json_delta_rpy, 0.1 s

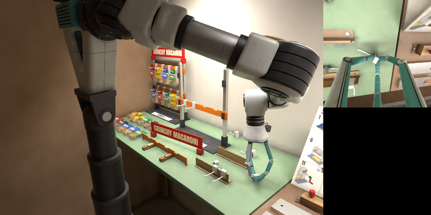R 424 -360 27, -8 -14 -99, -52 -84 16, 8, tips 0 -16 200, 6 5 200, -6 5 199. Base. Camera -286 -738 572, 58 75 -32, 78 -63 -6

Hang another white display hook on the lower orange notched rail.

{"arm": {"position": {"x": 0.0, "y": -0.1, "z": 1.6}, "grip": 0.00}}
